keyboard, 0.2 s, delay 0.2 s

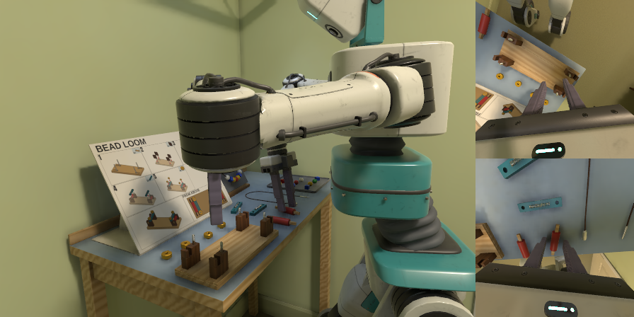R 145 332 938, 15 98 -15, 72 0 70, 43. L -56 236 628, 0 100 0, 13 0 -99, 43. Base. Camera 358, -1 18 98, 100 4 0

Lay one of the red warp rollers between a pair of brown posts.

R> f1 x40
